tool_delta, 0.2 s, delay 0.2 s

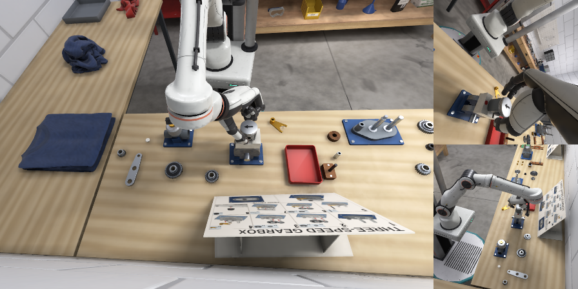R 53 531 356, 43 89 -13, 28 1 96, 67, tips 21 22 177, 34 110 178, 9 110 178, -14 57 89, -31 56 80. Camera 721, -7 87 49, 100 8 0

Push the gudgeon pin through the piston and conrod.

R497500495500500500501t500500500i500500500m500500500r500500504l501500502
